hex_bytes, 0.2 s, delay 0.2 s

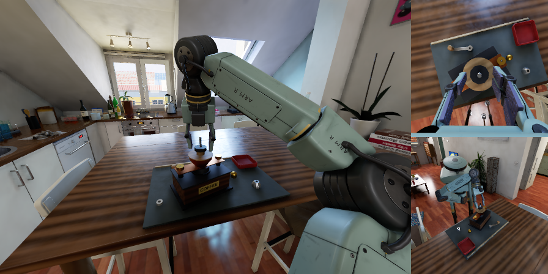R -17 162 413, 1 93 37, 100 0 -1, 54. Base. Head 13 19. Camera 352, 0 32 95, 100 0 0

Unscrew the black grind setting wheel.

7F97FA8068008008008D4800800800800800
